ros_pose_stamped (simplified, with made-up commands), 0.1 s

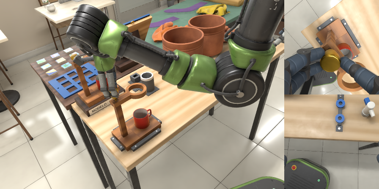R 424 -174 172, 43 25 -87, 50 -87 0, 126, tips 0 -75 146, 12 74 147, -12 74 147. L 312 533 233, 0 0 -100, 95 -31 0, 21, tips 0 19 145, 12 -18 146, -12 -19 146. Camera -232 554 628, 77 -15 -63, -29 -95 -12
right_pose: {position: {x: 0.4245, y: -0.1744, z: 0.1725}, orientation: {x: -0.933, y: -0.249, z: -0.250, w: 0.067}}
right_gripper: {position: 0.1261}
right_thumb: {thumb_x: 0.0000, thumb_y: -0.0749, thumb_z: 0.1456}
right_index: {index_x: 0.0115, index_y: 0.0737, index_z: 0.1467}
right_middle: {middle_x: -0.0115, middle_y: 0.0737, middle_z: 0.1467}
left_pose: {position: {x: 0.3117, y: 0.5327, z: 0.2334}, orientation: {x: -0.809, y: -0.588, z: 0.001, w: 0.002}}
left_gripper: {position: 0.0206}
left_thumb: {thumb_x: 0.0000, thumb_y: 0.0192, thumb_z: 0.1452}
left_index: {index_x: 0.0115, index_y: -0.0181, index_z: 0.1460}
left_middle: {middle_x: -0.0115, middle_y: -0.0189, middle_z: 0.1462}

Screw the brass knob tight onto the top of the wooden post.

right_pose: {position: {x: 0.4243, y: -0.1748, z: 0.1725}, orientation: {x: -0.933, y: -0.249, z: -0.250, w: 0.068}}
right_index: {index_x: 0.0115, index_y: 0.0736, index_z: 0.1468}
left_pose: {position: {x: 0.3110, y: 0.5323, z: 0.2265}, orientation: {x: -0.809, y: -0.588, z: 0.001, w: 0.002}}
left_gripper: {position: 0.0059}
left_thumb: {thumb_x: 0.0000, thumb_y: 0.0105, thumb_z: 0.1426}
left_index: {index_x: 0.0115, index_y: -0.0108, index_z: 0.1434}
left_middle: {middle_x: -0.0115, middle_y: -0.0114, middle_z: 0.1443}
